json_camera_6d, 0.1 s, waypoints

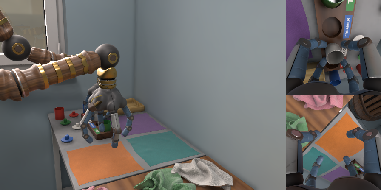R -125 144 881, -3 95 30, -46 -28 84, 110, tips 0 -65 179, 65 0 178, 0 65 178, -64 0 179. L -251 109 1336, -20 95 23, -29 17 -94, 67, tips 0 43 179, 41 1 178, 0 -43 178, -43 0 178. Base. Camera 1341, 3 -95 -30
{"right": {"position": [-0.125, 0.144, 0.881], "rotation": [-0.888, 0.110, -0.446, -0.459, -0.279, 0.844], "gripper": 0.110, "thumb": [0.000, -0.065, 0.179], "index": [0.065, 0.000, 0.178], "middle": [0.000, 0.065, 0.178], "ring": [-0.064, 0.000, 0.179]}, "left": {"position": [-0.251, 0.109, 1.336], "rotation": [0.935, 0.258, -0.243, -0.291, 0.168, -0.942], "gripper": 0.067, "thumb": [0.000, 0.043, 0.179], "index": [0.041, 0.001, 0.178], "middle": [0.000, -0.043, 0.178], "ring": [-0.043, 0.000, 0.178]}, "base": [0.000, 0.000, 0.000]}

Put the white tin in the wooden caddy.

{"right": {"position": [-0.125, 0.144, 0.881], "rotation": [-0.891, 0.105, -0.441, -0.452, -0.276, 0.848], "gripper": 0.110, "thumb": [0.000, -0.064, 0.179], "index": [0.065, 0.000, 0.178], "middle": [0.000, 0.065, 0.178], "ring": [-0.064, 0.000, 0.178]}, "left": {"position": [-0.250, 0.098, 1.333], "rotation": [0.935, 0.259, -0.243, -0.291, 0.167, -0.942], "gripper": 0.068, "thumb": [0.000, 0.044, 0.179], "index": [0.047, -0.001, 0.179], "middle": [0.000, -0.044, 0.179], "ring": [-0.044, 0.001, 0.178]}, "base": [0.000, 0.000, 0.000]}
